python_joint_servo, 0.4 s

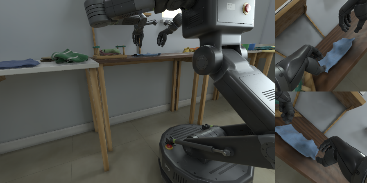R joints 123 19 -122 124 -143 70 -66, 496 -11 868, 30 5 -95, 94 17 31, 25, tips 15 27 125, 21 67 125, 4 67 125, -13 67 122, -27 70 109. L joints 72 66 -69 133 35 -57 57, 489 178 867, 32 -12 -94, -88 33 -34, 26, tips 15 -27 124, 21 -68 125, 4 -67 125, -13 -67 122, -27 -70 109. Torso joints 185. Base. Camera -452 625 848, 87 -38 -32, -41 -91 -3
right.servo_j([2.151, 0.339, -2.123, 2.161, -2.492, 1.213, -1.144])
right.gripper.move(0.025)
right.move_thumb(0.015, 0.027, 0.125)
right.move_index(0.021, 0.067, 0.125)
right.move_middle(0.004, 0.067, 0.125)
right.move_ring(-0.013, 0.067, 0.122)
right.move_little(-0.027, 0.070, 0.109)
left.servo_j([1.259, 1.147, -1.201, 2.327, 0.604, -0.989, 0.998])
left.gripper.move(0.026)
left.move_thumb(0.015, -0.027, 0.124)
left.move_index(0.021, -0.068, 0.125)
left.move_middle(0.004, -0.067, 0.125)
left.move_ring(-0.013, -0.067, 0.122)
left.move_little(-0.027, -0.070, 0.109)
torso.move(0.185)
base.move(0.000, 0.000, 0.000)

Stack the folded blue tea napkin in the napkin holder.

right.servo_j([2.210, 0.453, -2.138, 2.231, -2.457, 1.177, -1.197])
right.gripper.move(0.075)
right.move_thumb(0.015, 0.000, 0.125)
right.move_index(0.021, 0.093, 0.125)
right.move_middle(0.004, 0.094, 0.125)
right.move_ring(-0.013, 0.093, 0.122)
right.move_little(-0.027, 0.093, 0.108)
left.servo_j([1.359, 1.116, -1.231, 2.199, 0.915, -0.885, 0.671])
left.gripper.move(0.062)
left.move_thumb(0.015, -0.008, 0.124)
left.move_index(0.021, -0.085, 0.125)
left.move_middle(0.004, -0.085, 0.125)
left.move_ring(-0.013, -0.086, 0.122)
left.move_little(-0.027, -0.086, 0.109)
